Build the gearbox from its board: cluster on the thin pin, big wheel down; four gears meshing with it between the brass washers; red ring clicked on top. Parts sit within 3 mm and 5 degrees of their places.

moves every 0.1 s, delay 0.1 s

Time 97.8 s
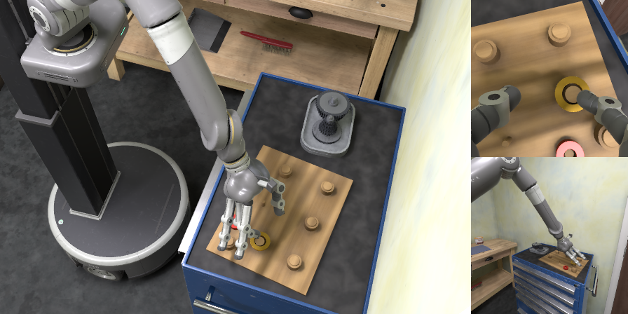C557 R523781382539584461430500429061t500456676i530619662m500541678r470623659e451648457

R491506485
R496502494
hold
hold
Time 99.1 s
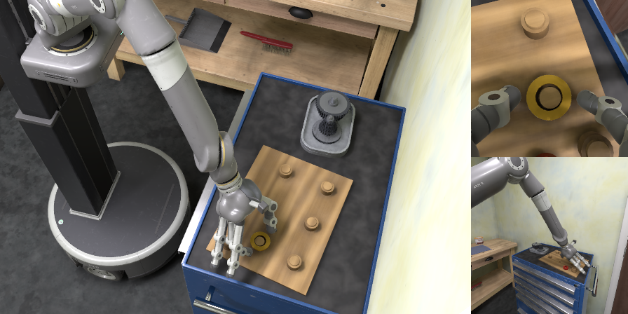C557 R520790377538584462429501430061t500456676i530619662m500541678r470623659e449654446

hold
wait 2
R501500499t500508500m500492500r500502498
Rt500512500m500488500
Rt500512500m500488500
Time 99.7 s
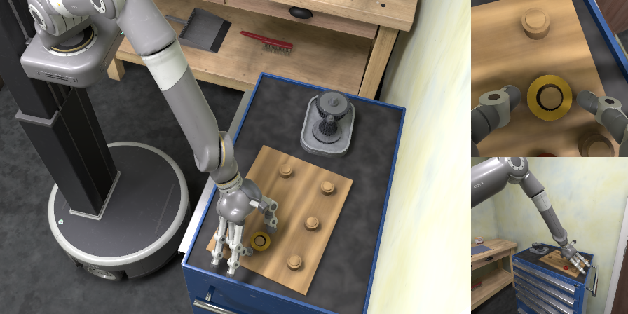C557 R520790377539584462429501430059t500457676i530619662m500540678r470623659e449654446

Rt500504500m500498500
Rt500502499i500504496m500495498r500502498
Rt500504498i500501499m500490497r500498502
Rt500506498i500496503m500487496r500494505
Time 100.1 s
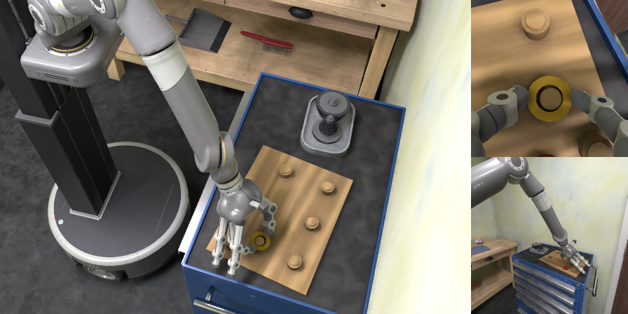C557 R520790377539584462429501430044t500465676i530619662m500533678r470622660e450655446

R500499500i500494504m500489497r500492507
R500493500t500508499i500494504m500489498r500492506
R502487502i500497502r500493505
R508484515500499501500r500494504
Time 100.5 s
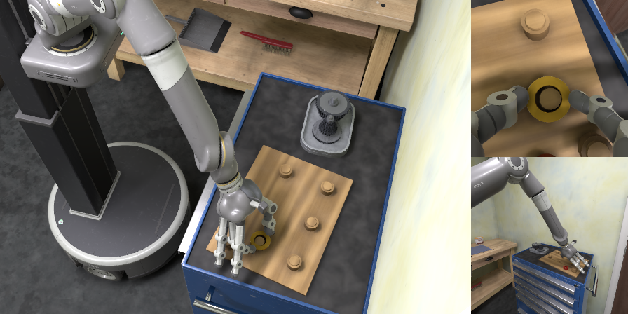C557 R520789377538584462429501430042t500465675i530608670m500531677r470613667e449654447

R515484529500498501500t500507498i500502498m500488497r500494504
R520486540500496500500
R522487543500495500500
R523487544500494500500
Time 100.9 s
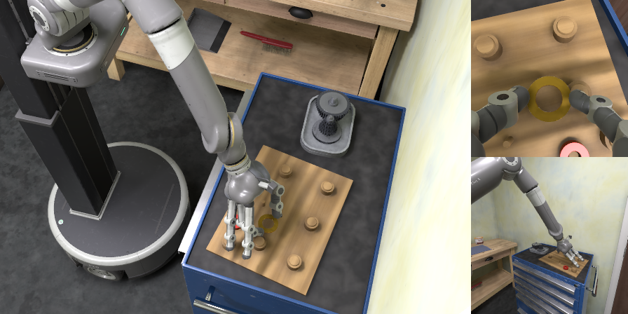C557 R526782388540584463432500427042t500466676i530603673m500531678r470607671e452648456

R523488545500492500500r500498501
R523489546500491500500
R523489545500491500500
R524489545500491500500r500498501
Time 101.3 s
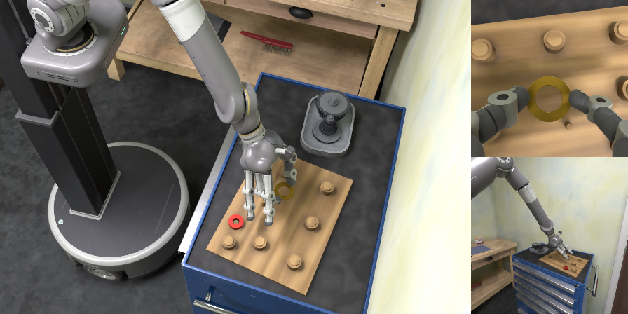C557 R537777408544584468440500420042t500466675i530602674m500531678r470604672e454644468

R524490545500491501500
R523490545501491500500e502495516
R523491545501491500500i500506496r500498501e501496513
R523492544500491500500
